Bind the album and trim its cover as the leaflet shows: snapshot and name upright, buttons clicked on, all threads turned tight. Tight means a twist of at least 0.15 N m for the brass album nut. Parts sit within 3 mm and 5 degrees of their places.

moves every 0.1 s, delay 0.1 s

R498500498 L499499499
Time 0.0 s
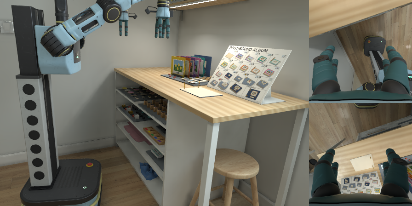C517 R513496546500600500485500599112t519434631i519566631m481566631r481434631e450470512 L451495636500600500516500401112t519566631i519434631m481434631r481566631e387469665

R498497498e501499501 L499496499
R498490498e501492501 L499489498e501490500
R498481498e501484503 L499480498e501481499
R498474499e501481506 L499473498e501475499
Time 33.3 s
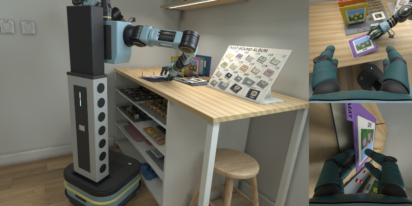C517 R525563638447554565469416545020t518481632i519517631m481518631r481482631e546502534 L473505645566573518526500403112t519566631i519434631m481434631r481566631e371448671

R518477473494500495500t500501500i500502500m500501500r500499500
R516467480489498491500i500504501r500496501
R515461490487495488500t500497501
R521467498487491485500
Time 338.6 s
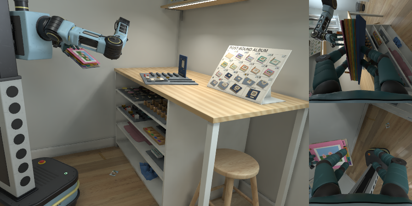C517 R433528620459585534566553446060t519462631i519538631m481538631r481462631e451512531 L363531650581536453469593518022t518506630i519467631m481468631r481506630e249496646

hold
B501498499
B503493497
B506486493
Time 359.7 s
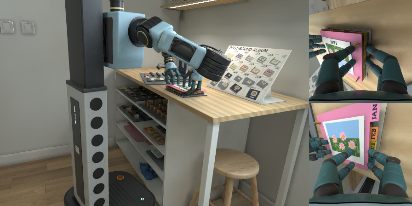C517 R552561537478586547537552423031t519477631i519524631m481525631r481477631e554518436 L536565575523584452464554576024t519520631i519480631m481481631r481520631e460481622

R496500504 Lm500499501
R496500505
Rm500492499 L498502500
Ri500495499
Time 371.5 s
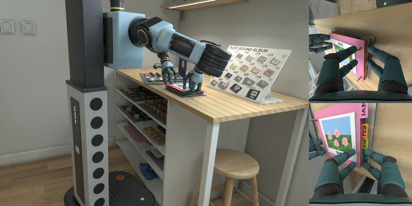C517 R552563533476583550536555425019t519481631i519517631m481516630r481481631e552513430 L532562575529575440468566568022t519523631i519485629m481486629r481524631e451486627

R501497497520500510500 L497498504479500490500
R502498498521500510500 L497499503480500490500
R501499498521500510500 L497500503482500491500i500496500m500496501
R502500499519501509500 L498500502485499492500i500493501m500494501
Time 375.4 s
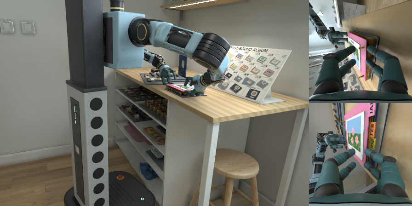C517 R552561532462547580520588458019t519481631i519516631m481515631r481481631e547506422 L532561575539544419481590540027t519523631i519480631m481480631r481522631e441505630

Ri500503500m500503500 Li500497500
Rm500505501 Lm500498500
hold
hold
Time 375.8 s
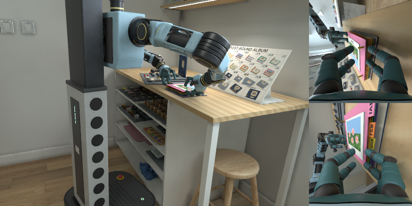C517 R552561532462546580520589458021t519481631i519518631m481516630r481481631e547506422 L531561576539544419481590540029t519523631i519478631m481478631r481522631e441506630

R498501500i500501500
R498501501 L499499499
R498501501
hold
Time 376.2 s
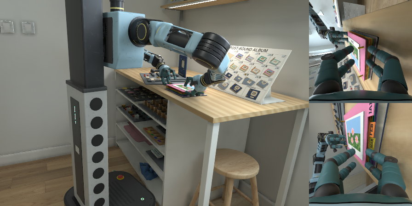C517 R552561532462546580520589458022t519481631i519519631m481518631r481481631e547506422 L531561576539544419481590540030t519523631i519477631m481478631r481522631e441506630

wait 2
R499500500 L500500499
R498500501 L501500498
R498500502 L501500497
R497499503 L501499496
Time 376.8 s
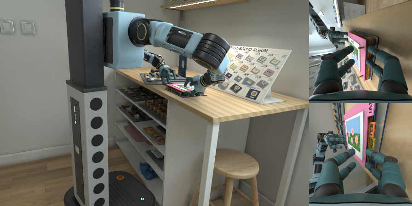C517 R552561533462547580520589458022t519481631i519519631m481518631r481481631e547507423 L532561575539544419481590540030t519523631i519477631m481478631r481523631e441506629

R497499503 L501499496r500501500
R497499503 L501499495t500499500
R497499504 L501500494
R496499505 L501500493
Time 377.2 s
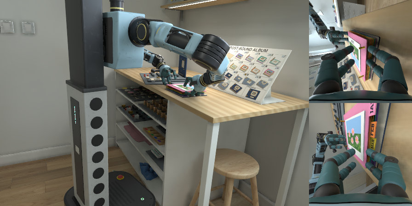C517 R552561533462547580520588458023t519481631i519520631m481520631r481481631e547508423 L532561575539544419481590540030t519524631i519477631m481478631r481523631e441505630

R496499505i500498500 L502500493t500498500i500504500m500503500r500497500
R496499505 L502500492t500495499i500509498m500508498r500491498
Ri500497500m500495500 Lt500491498i500513496m500513496r500486496
Ri500496500 Li500509497m500510497r500487497
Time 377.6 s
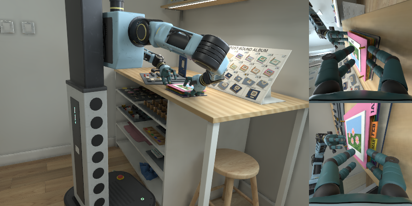C517 R552561534462547580520588457024t519481631i519521631m481522631r481481631e547508423 L532561575539545420480589541025t519523630i519482630m481482630r481523630e441505629

R496500504m500494499 Lt500494499i500503499m500503499r500491498
Rm500493499 Lt500500501i500494502m500494502r500499501
Ri500495500 Lt500503501i500490503m500489503r500503501
Rm500493499 Lr500502501
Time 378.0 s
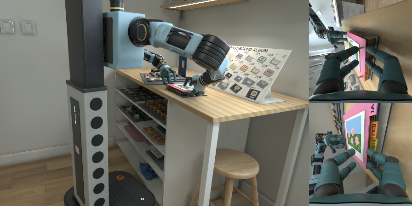C517 R552561534462548579521588457024t519481631i519521631m481522631r481481631e547508423 L532561575539545420480589541020t519522630i519486629m481486629r481522630e442505629

R496499504501500501500t500496500i500499501m500497499r500496500
R498499500499500500500i500500501 L500501495t500498500i500501500m500501500r500496500
R500498496497500499500i500501501 L499502498t500494499i500507498m500507498r500491498
R503498493495500498500 L498502500t500490498i500513496m500513496r500485496
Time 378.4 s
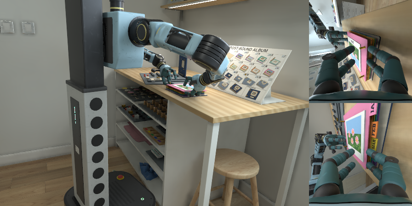C517 R552561534463549579521587456027t519478631i519520631m481522631r481478631e547507423 L532561575539545420480589541027t519523630i519480631m481480630r481523630e442505629

R504497492493500496500i500502500 L497501502
R502497495489500494500m500497500 Lt499500500i500501500m500501500r500496499
R498497499485499493500m500501500 L497499502t500508502i500489503m500489503r500506502
R497498503482499491500i500501500m500503500 Lr500507502
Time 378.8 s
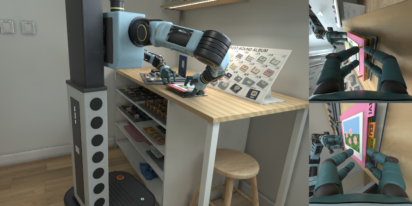C517 R553561532465557574525582448029t519477631i519522631m481519631r481477631e548504423 L532561575539544419481590540012t519517629i519489628m481488628r481516629e441506629

R497498505480500490500 Li500490502m500491503r500506502
R497499507479501489500m500502500 Lm500495501
R497500508480501489500
R498500508483502490500
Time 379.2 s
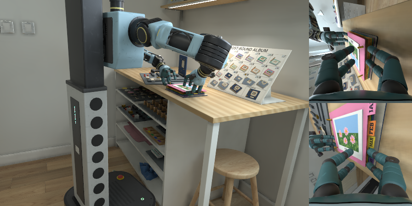C517 R552561533469573561532568434029t519477631i519522631m481522631r481477631e550508426 L532561575539544419481590540029t519523631i519478631m481478631r481522631e441506629

R498500506486501492500
R498499504491501495500
hold
hold
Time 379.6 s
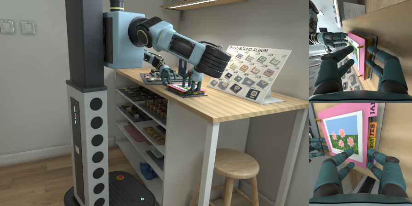C517 R551561535477585548537553423029t519477631i519523631m481523631r481477631e553516433 L532561575539544419481590540030t519523631i519477631m481477631r481523631e441506629

R499500500
hold
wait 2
R498499501 L499499499
R498499502 L500499498
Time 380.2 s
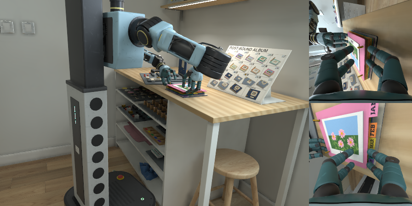C517 R551561535478585547537552423029t519477631i519523631m481523631r481477631e553516433 L532561575539544419481590540030t519523631i519477631m481477631r481523631e441506629

R497499503 L501499497
R497500503 L501500496
R497500504i500500499 L501500496
R497500504m500499500 L500500496
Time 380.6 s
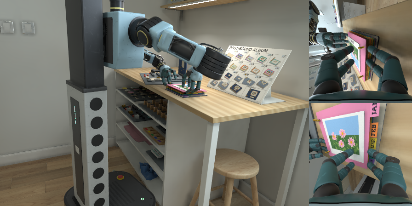C517 R551561536478586547537552423031t519477631i519524632m481525631r481477631e553517434 L532561574539544419481590540030t519523631i519477631m481477631r481523631e441506629

R496500505m500498500 L501499495
R496500505m500496500 L501499494t499500501
R496500506i500496500 L501500494
R496500506m500493499 L502500493i500501500m500501500r500499500
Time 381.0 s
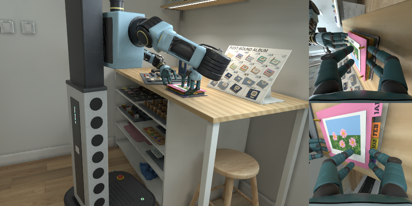C517 R551561537478586546537551422035t519477631i519528631m481529632r481477631e553518435 L532561574539545420481589540031t518524631i519477631m481477631r481524631e442505629

Ri500493499m500490499 Lt500496499i500506499m500507499r500493499
Ri500491499m500488498 Lt500493498i500511497m500511497r500489497
Ri500489499m500486498 Li500509497m500509497
Ri500488498m500485497 Lt500495499i500503499m500503499r500492498
